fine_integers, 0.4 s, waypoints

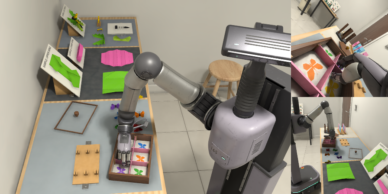R 345 -262 25, 13 16 -98, 62 76 20, 14, tips 13 26 104, 20 53 105, 5 52 105, -9 34 54. Base. Camera 766 401 982, -47 -62 -62, -81 59 3
34520,-26220,2470,10340,28799,2929,1385,1268,2608,10421,2029,5276,10518,519,5229,10489,-852,3388,5365,0,0,0

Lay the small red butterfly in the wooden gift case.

34525,-26188,8648,10340,28797,2931,1442,1272,2576,10425,2028,5286,10519,510,5324,10487,-833,3397,5530,-2,-10,1
